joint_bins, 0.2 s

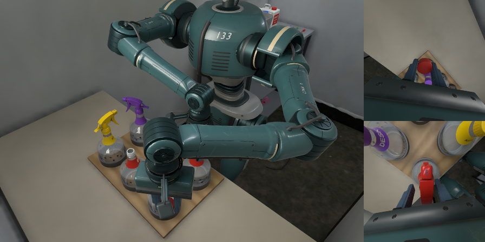R joints 100 -12 -106 90 -80 72 136, 320 141 161, 1 0 -100, -59 -81 0, 52. L joints 86 40 -75 77 -95 101 72, 550 255 249, 0 -1 -100, 58 -81 0, 32. Torso joints 436. Base. Camera 730 485 748, -53 -54 -65, -70 71 -1

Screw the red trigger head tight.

141 132 143 129 140 141 125 138 128 128 128 128 128 128 128 0 128 128 128 128
